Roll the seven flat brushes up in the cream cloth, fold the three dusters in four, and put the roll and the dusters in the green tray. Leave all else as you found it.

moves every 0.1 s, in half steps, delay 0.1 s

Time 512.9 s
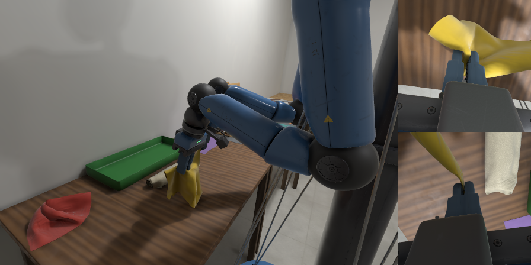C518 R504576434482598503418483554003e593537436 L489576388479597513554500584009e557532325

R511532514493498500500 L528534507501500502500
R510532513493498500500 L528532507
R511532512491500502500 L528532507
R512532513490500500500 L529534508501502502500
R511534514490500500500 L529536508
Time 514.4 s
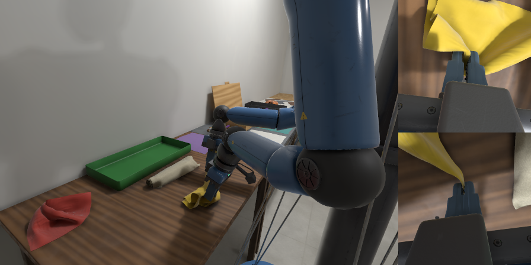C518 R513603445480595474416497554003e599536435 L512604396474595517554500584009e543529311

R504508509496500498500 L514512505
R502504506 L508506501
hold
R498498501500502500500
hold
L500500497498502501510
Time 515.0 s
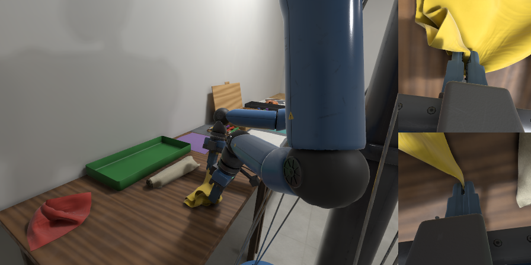C518 R514605446481594471416500554003e598536435 L514606397474595517554500584009e542530311

L500500497498502501506
L502498496499500498521
hold
L502496499500500500517
L502490499497504500500
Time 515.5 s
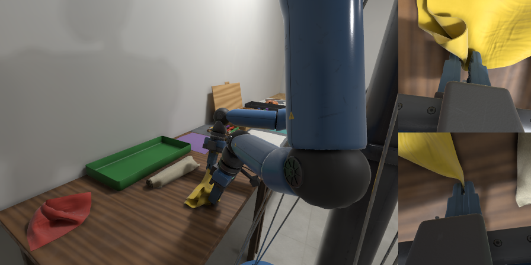C518 R514605446481594471416500555003e598536435 L515606397474595516554500584019e542529311

L500482497496508498508
L496474495495510496500
L495470494493512498500
L497468492492512496500
L496470491492514496503
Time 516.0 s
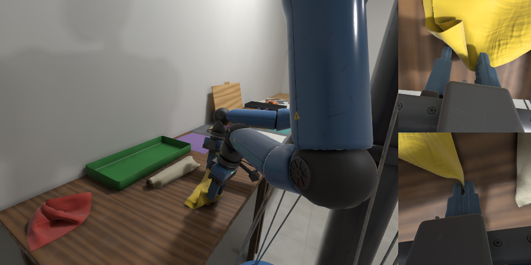C518 R514605446481594471416500555003e598536435 L514601396477596515560502580034e543529310

L488472491492520496500
L481474492492524493500
L473476490492526493500
L464476489491530494500
L458476491490532493500
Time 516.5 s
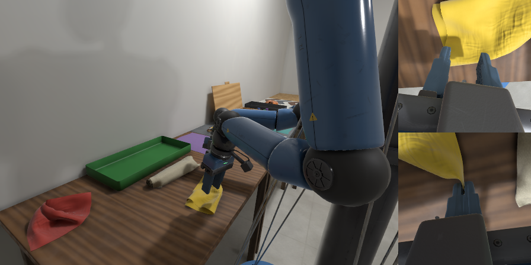C518 R514605446481594471416500555003e598536435 L509592393486598511577504564037e551530315

L454476492490532493503
L451478491490532493500
L451478491490532493500
L457482492490530493500
L464486495491526494500
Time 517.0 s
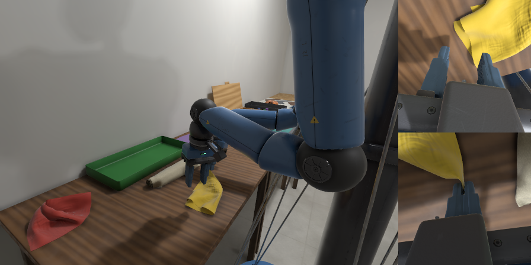C518 R514605446481594471416500555003e598536435 L498587391495600505592503540040e552533327

L475490496494524495500
L485492496494520495500
L493496498496510498500
hold
hold
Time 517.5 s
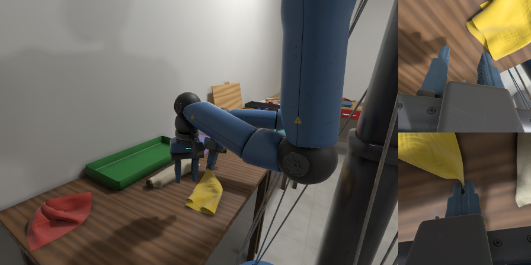C518 R514605446481594471416500555003e598536435 L491584390500600500598500521040e548535334

L499504498502510499500
L499508498504520499503
L496514498507524500500
L494518495507528500500
L492522493509530498500
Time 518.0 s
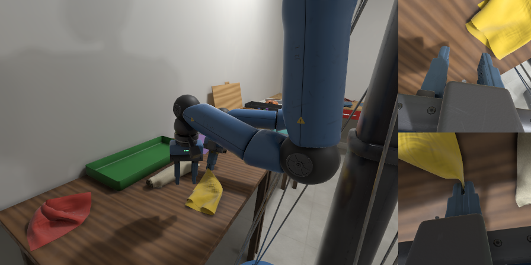C518 R514605446481594471416500555003e598536435 L491587389501600503600499506040e550535334

L492526493509532498500
L491530492510534500500
L493530490509536498500
L493528490509534498500
L491528492510534500500
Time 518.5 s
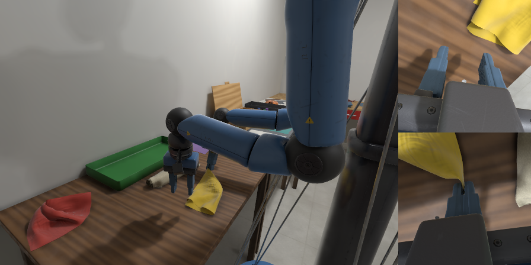C518 R514605446481594471416500555003e598536435 L489594387504599511597498478043e551535335

L494526492509532498503
L495520494507530500500
L495514496507526500500
L498508497504520499500
L499504498503512500500
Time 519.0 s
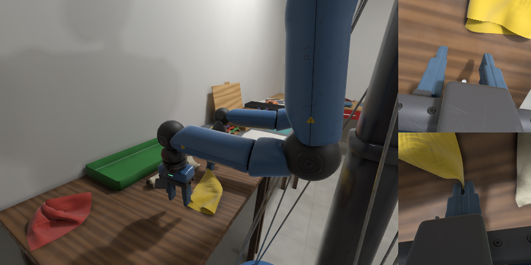C518 R514605446481594471416500555003e598536435 L487600385510598517586500449046e551535338

hold
hold
hold
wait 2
L500500507498500501497
L498500517497500502496
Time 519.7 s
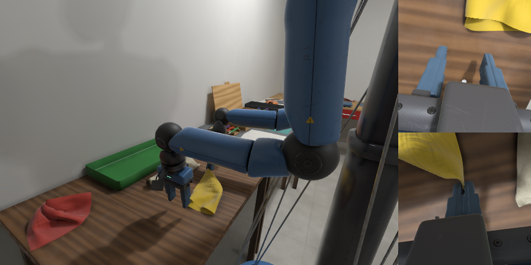C518 R514605446481594471416500555003e598536435 L487601385510598517584501446046e551535338

L496502528494500502500
L495504536492500503500
L492504543494500505497
L495504546494500505496
L498504544494500505500
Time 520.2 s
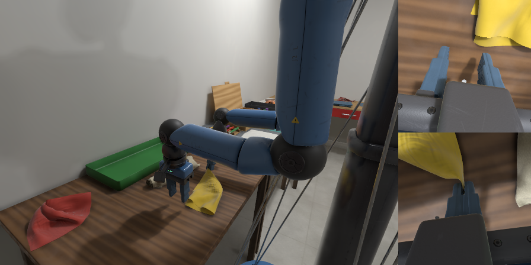C518 R514605446481594472416500555003e598536435 L486601393507599512584500446040e545536339

L500506537494500505500
L504508532494500505500
L506510528494500505500
L508514527494500505500
L508516524494500505497
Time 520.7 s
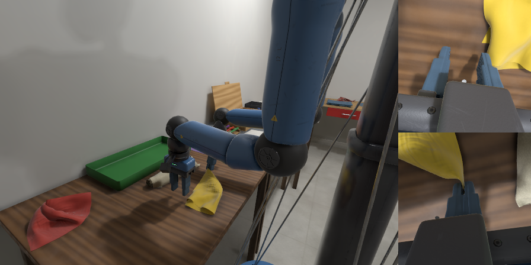C518 R514605446481594471416500555003e598536435 L486604404502600504584501446038e538537343

L507516520494500502500
L505514514494500502500
L503512508
L504510502
L508508497
